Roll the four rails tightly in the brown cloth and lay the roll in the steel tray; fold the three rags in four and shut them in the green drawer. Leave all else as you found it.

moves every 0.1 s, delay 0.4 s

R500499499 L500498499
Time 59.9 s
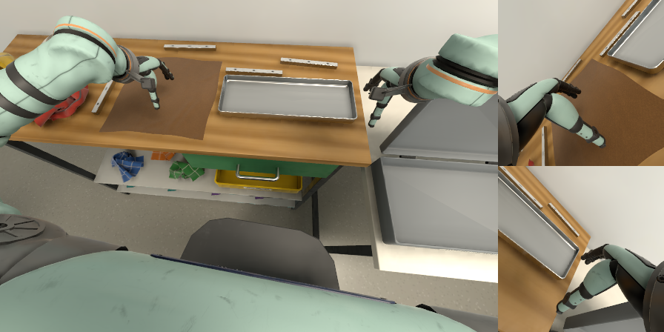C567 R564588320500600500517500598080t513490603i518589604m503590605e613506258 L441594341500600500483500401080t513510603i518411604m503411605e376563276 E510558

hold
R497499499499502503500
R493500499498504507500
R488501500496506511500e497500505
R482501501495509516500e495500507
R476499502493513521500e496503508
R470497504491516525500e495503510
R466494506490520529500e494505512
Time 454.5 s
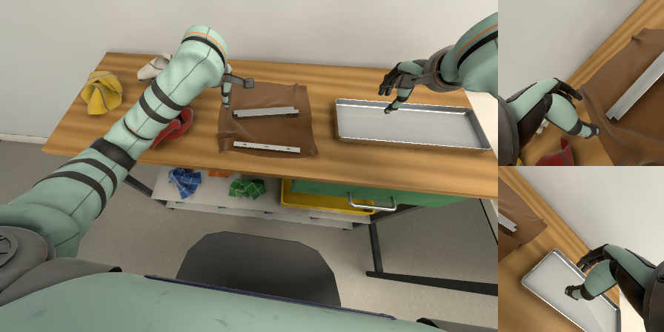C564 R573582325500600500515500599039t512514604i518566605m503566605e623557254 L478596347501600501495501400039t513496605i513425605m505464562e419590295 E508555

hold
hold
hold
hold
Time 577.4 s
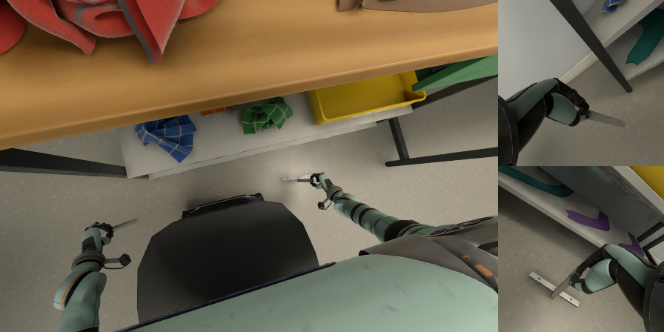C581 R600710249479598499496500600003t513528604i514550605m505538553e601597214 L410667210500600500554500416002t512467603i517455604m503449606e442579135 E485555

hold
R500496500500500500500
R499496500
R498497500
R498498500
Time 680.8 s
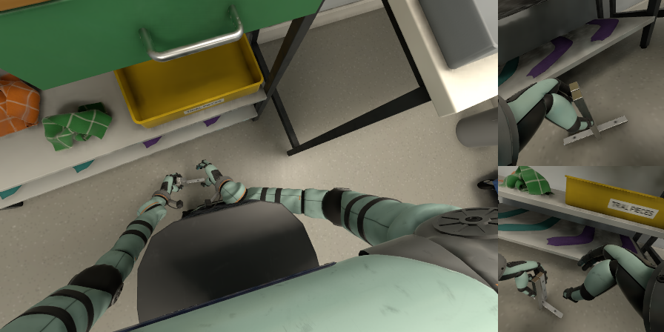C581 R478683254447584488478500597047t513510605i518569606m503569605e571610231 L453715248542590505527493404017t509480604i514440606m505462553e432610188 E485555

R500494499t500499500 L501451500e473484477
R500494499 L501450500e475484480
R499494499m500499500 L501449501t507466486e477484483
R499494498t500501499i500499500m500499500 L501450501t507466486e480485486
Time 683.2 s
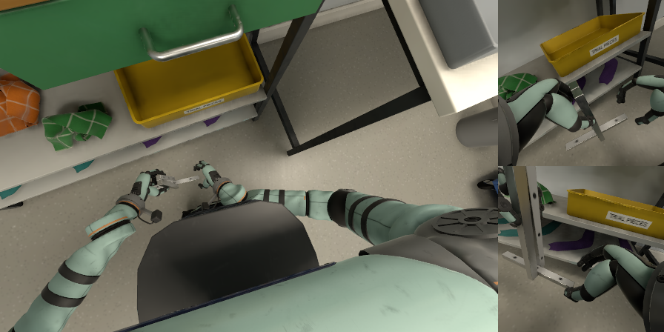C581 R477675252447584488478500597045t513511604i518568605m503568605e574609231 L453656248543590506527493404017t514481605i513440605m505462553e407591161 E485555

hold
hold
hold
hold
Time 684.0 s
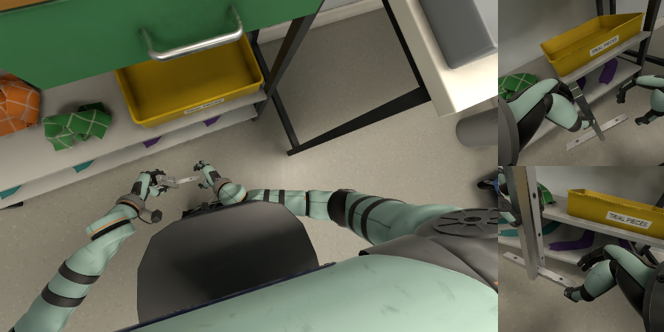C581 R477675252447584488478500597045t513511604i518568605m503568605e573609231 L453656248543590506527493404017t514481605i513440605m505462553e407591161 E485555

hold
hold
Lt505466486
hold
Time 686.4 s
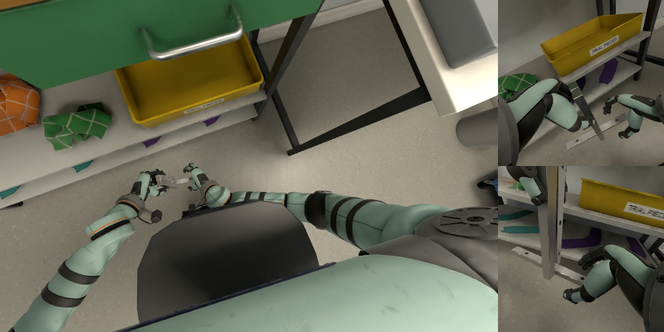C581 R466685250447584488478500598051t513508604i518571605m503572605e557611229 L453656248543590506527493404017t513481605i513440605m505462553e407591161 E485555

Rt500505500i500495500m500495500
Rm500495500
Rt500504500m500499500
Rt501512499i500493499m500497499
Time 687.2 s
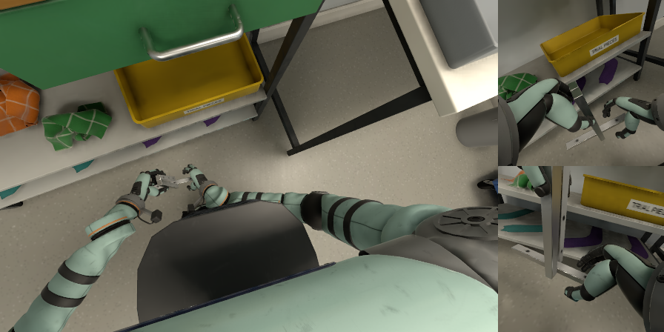C581 R465686250447584488478500597041t513513604i518566605m503567605e557611229 L453656248543590506527493404017t513481605i513440605m505462553e407591161 E485555

Rt499501501i500498501m500496501 Lt504466486
Rt500503500i500496500m500495500
Rt500504500i500495500m500494500
Rt500504500i500495500m500494500
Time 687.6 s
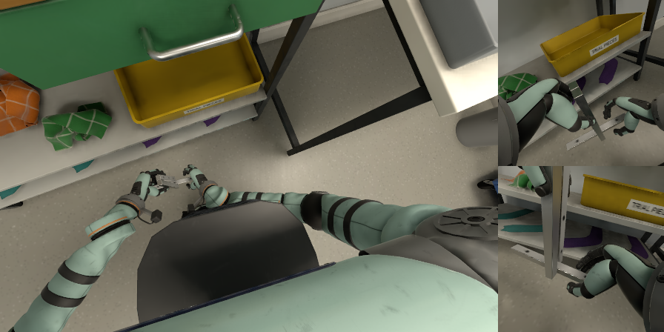C581 R465686250447584488478500597029t513520604i518560604m503563605e557611229 L453656248543590506527493404017t514481605i513440605m505462553e407591161 E485555

Rt500504500i500495500m500494500
Rt500504500i500495500m500494500
Rt500504500i500495500m500494500
Rt500504500i500495500m500494500
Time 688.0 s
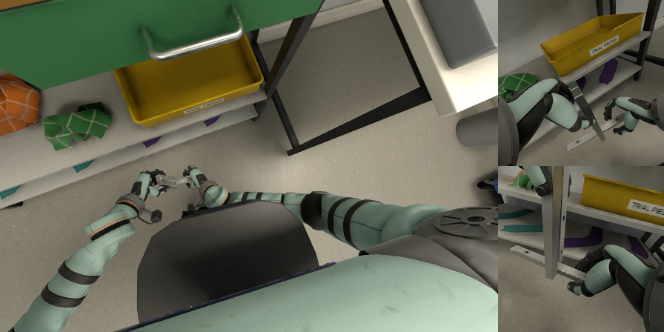C581 R465686250447584488478500597023t513522604i518557605m503558606e557611229 L453656248543590506527493404017t514481605i513440605m505462553e407591161 E485555

Rt500499500i500499500m500494500
Rt500505499i500496499m500498499
Rt501516495i499490496m500496497
Rt503526489i499484493m500494495
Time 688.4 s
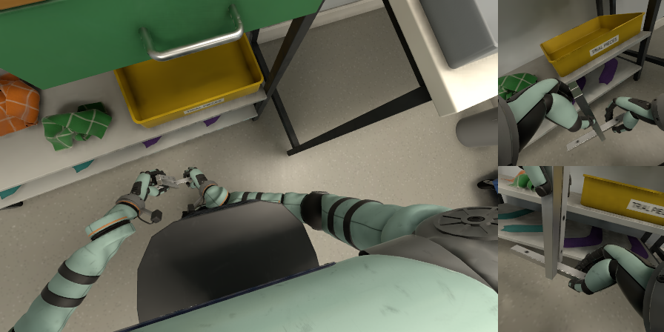C581 R465686250447584488478500597012t513526605i518552606m503551606e557611229 L453656248543590506527493404017t514481605i513440605m505462553e407591161 E485555

Rt503527488i499482492m501492496
Ri499481492m501492496
hold
Ri497480491m500493497
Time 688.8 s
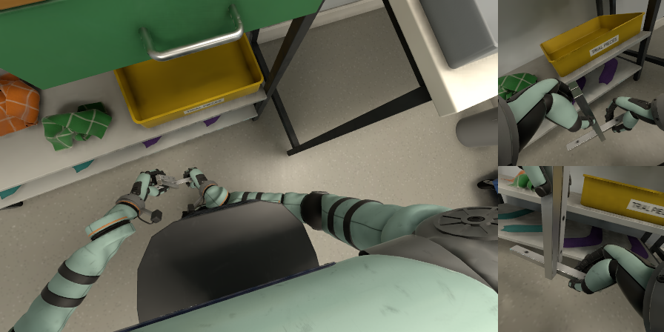C581 R465686250447584488478500597009t513527605i518550606m503548606e557611229 L453656248543590506527493404017t514481605i513440605m505462553e407591161 E485555

Rm500495498 Lt503466486
hold
hold
hold
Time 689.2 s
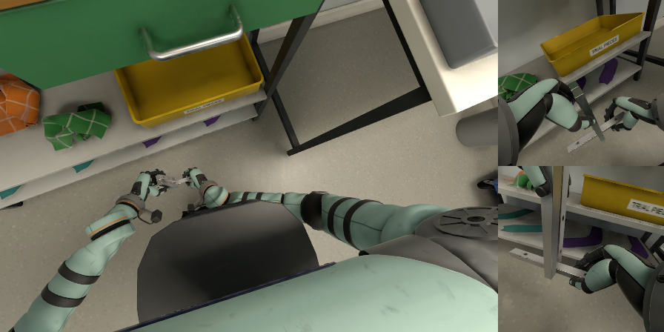C581 R465686250447584488478500598005t514530604i522550606m504545604e557611229 L453656248543590506527493404017t515481605i513440605m505462553e407591161 E485555

hold
Ri496479490m500497498
hold
hold
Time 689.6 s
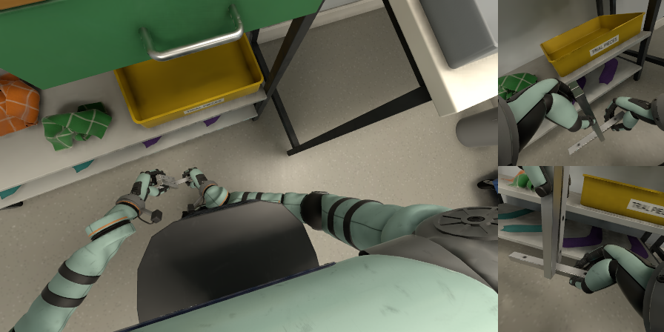C581 R465686250447584488478500598005t514530604i521551606m504544604e557611229 L453656248543590506527493404017t515481605i513440605m505462553e407591161 E485555

hold
hold
hold
hold
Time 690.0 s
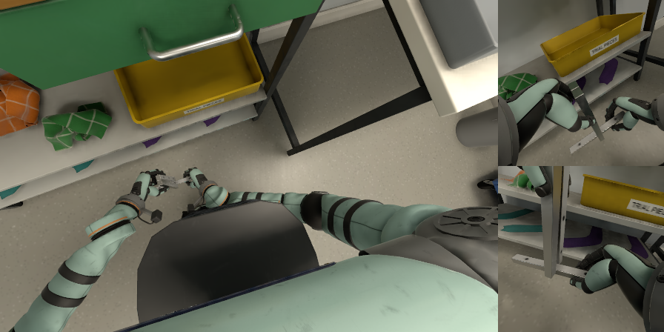C581 R465686250447584488478500598005t512530604i516551606m504544604e557611229 L453656248543590506527493404017t514481605i513441605m505462553e407591161 E485555

hold
hold
Rt506524489i502478490m500498500
hold
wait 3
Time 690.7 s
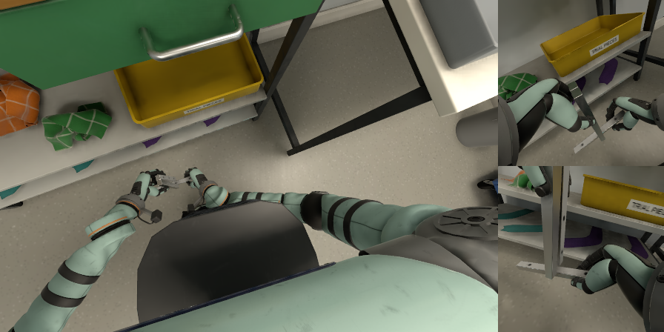C581 R465686250447584488478500598005t511530604i515551606m503544604e557611229 L453656248543590506527493404017t514481605i513440605m505462553e407591161 E485555

hold
hold
hold
Lt503466486
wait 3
Lt504466486
hold
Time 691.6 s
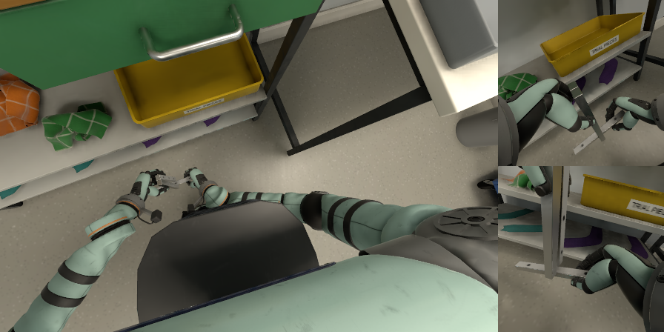C581 R465686250447584488478500598005t511530604i516551606m503544605e557611229 L453656248543590506527493404017t514481605i513440605m505462553e407591161 E485555

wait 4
Rt507524489i500477489m500499499
hold
hold
Rt507522490m501495497 Lt504466486i505533484
hold
Rt512519491
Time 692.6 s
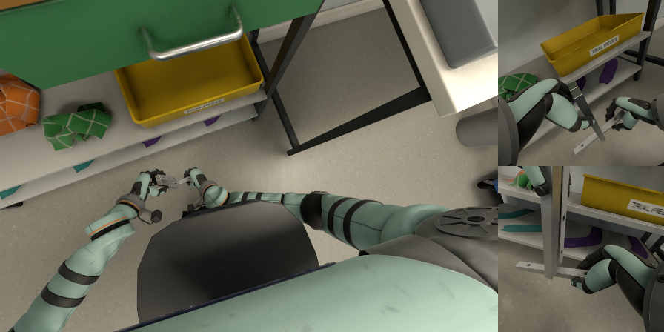C581 R465686250447584488478500598005t511530604i517551606m503544604e557611229 L453656248543590506527493404017t513481605i513440605m505462553e407591161 E485555

Lt505466485
hold
Rt513520491i495477488m500499499
hold
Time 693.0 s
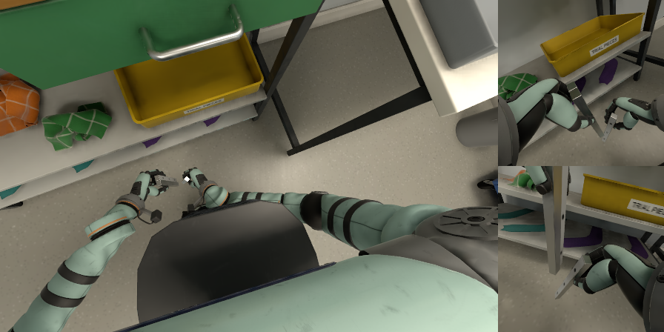C581 R465686250447584488478500597000t508533602i521550606m504542603e557611229 L453656248543590506527493404013t513479604i513443605m505462553e407591161 E485555

Lt504466485
hold
hold
Rt513521490m500498499
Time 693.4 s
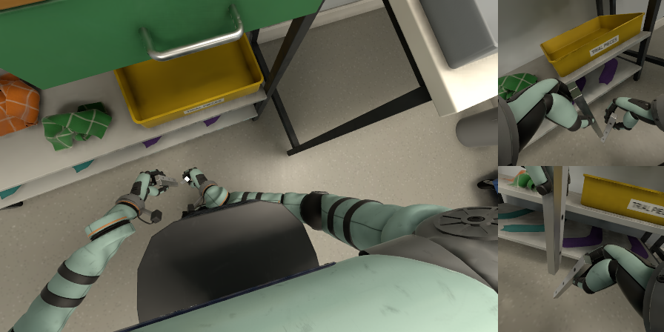C581 R465686250447584488478500597000t509533603i521550606m504541602e557611229 L453656248543590506527493404013t513479604i513443605m505462553e407591161 E485555

hold
hold
hold
hold
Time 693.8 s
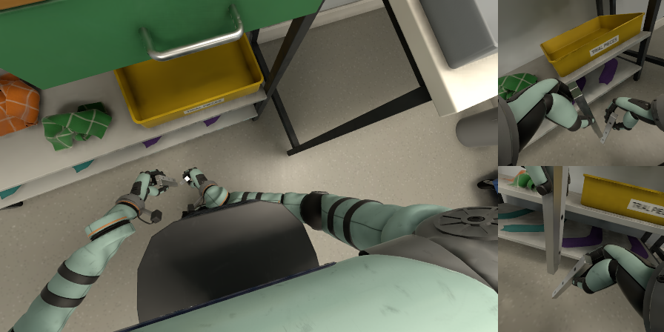C581 R465686250447584488478500597001t510532603i520550606m504541602e557611229 L453656248543590506527493404013t513479604i513443605m505462553e407591161 E485555

hold
hold
hold
hold
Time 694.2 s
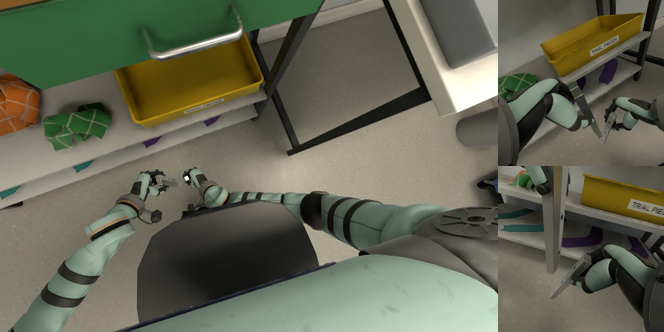C581 R465686250447584488478500597001t513531603i520551606m504540601e557611229 L453656248543590506527493404013t513479604i513443605m505462553e407591161 E485555

hold
hold
hold
hold
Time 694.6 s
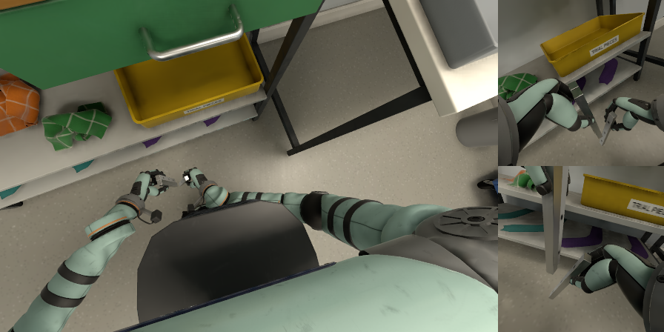C581 R465686250447584488478500597002t514531604i520551606m504539601e557611229 L453656248543590506527493404013t513479604i513443605m505462553e407591161 E485555

hold
hold
hold
hold
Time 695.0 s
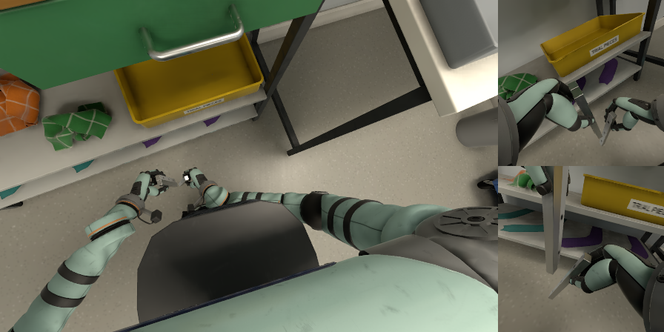C581 R465686250447584488478500597002t515530604i520551606m504539601e557611229 L453656248543590506527493404013t513479604i513443605m505462553e407591161 E485555

hold
hold
hold
hold
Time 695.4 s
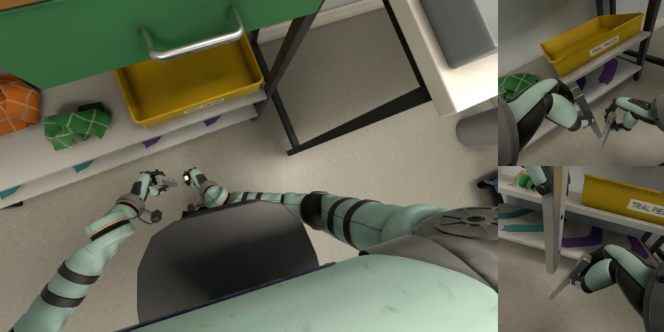C581 R465686250447584488478500597002t515530604i520551606m504539601e557611229 L453656248543590506527493404013t513479604i513443605m505462553e407591161 E485555

hold
hold
hold
hold
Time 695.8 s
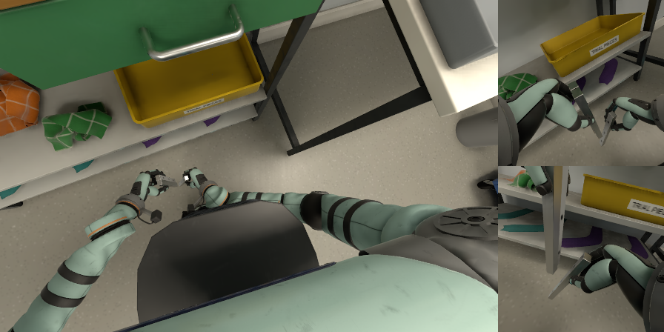C581 R465686250447584488478500597002t515530604i520551606m504539601e557611229 L453656248543590506527493404013t513479604i513443605m505462553e407591161 E485555

hold
Rt507522490i497475487
hold
hold
Ri499476488
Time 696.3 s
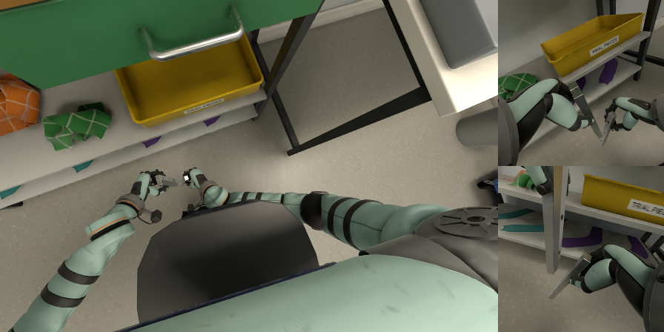C581 R465686250447584488478500597002t516530604i520551606m504539601e557611229 L453656248543590506527493404013t513479604i513443605m505462553e407591161 E485555

Rt502523490
hold
Rt499523490 Lt504466485
hold
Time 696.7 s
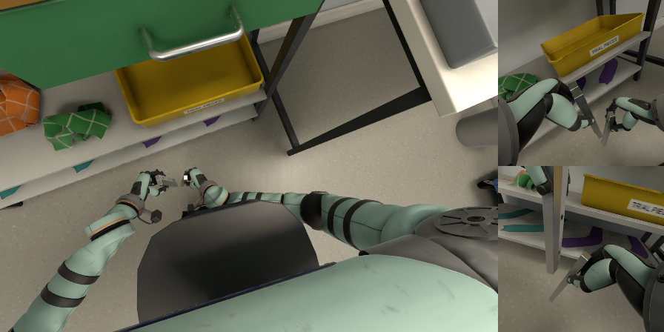C581 R465686250447584488478500597003t520529604i517551605m504539601e557611229 L453656248543590506527493404013t513479604i513443605m505462553e407591161 E485555

hold
hold
hold
Rt501523490i499477489
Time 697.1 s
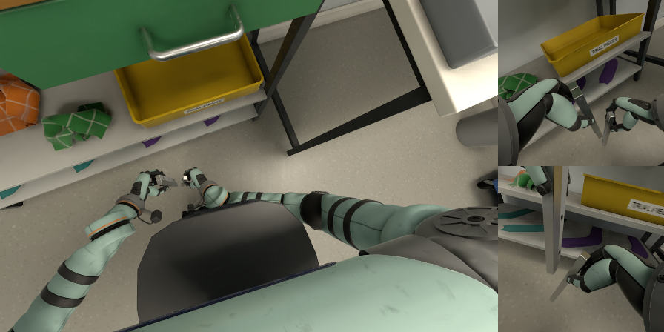C581 R465686250447584488478500597003t519529604i517551606m504539601e557611229 L453656248543590506527493404013t513479604i513443605m505462553e407591161 E485555

hold
hold
hold
hold
